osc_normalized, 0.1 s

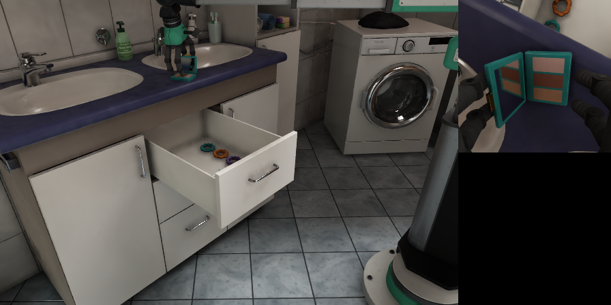R 506 -850 361, -26 -12 -96, 86 42 -28, 85, tips 18 -51 146, 18 50 146, -18 50 146, -18 -50 146. Camera 1246 146 688, -60 -63 -49, -71 70 -3

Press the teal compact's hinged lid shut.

[0.050, 0.024, 0.004, -0.005, 0.009, 0.000, -0.35, 0.000, 0.000, 0.000, 0.000, 0.000, 0.000, 0.000, 0.000, 0.000, 0.000, 0.000, 0.000]
